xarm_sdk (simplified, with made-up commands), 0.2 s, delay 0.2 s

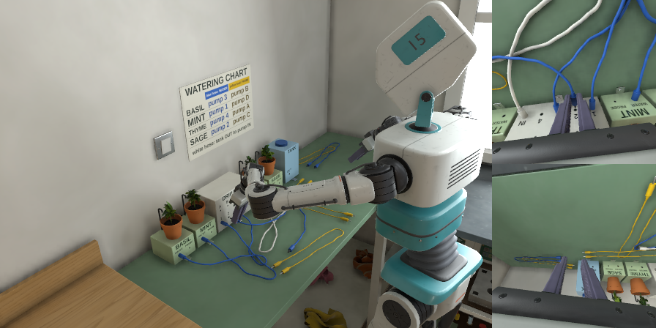R 476 -230 175, 67 0 -74, 0 100 0, 32. L 614 317 49, 39 9 -92, -23 97 0, 14. Base. Camera -502 1090 955, 72 -54 -44, -62 -78 -6
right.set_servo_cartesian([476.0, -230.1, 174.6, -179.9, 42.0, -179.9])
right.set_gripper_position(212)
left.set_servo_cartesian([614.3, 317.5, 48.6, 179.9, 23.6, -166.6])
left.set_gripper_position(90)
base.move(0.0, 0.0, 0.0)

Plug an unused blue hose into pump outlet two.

right.set_servo_cartesian([475.9, -230.1, 174.5, -179.9, 42.0, -179.9])
left.set_servo_cartesian([616.3, 317.1, 48.5, 179.6, 24.3, -167.3])
left.set_gripper_position(2)
base.move(0.1, 0.0, 0.0)
